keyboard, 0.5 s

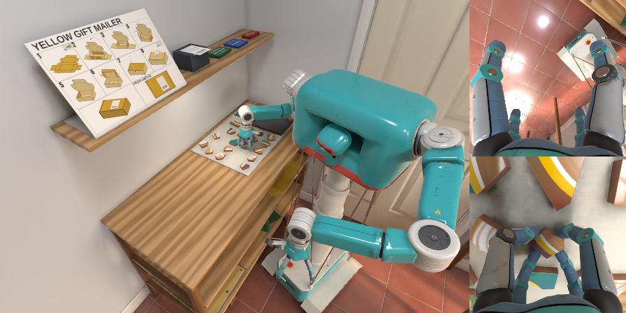R 22 954 1171, 0 100 0, -95 0 -32, 36, tips 0 -25 123, 24 0 124, 0 24 124, -23 0 124. L 158 845 421, 0 100 0, -64 0 77, 126, tips 0 73 123, 73 0 123, 0 -73 123, -73 0 123. Base. Camera 1797, -3 66 75, 100 5 0

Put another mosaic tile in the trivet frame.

R> d1 r11 x18 thumb 0 11 -5 index -15 0 -7 middle 0 -15 -8 ring 15 0 -8
